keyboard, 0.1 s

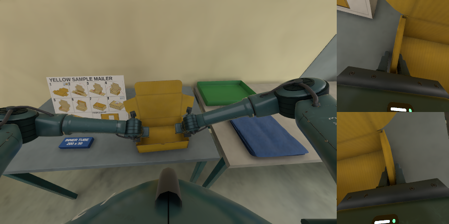R 86 519 404, -3 87 49, 100 -2 10, 14. L -160 521 374, -12 88 47, 99 9 10, 23. Base. Head 0 43. Camera 543, 0 68 74, 100 0 0

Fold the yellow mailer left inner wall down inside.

R> r4 z12 L> d1 r6 l1
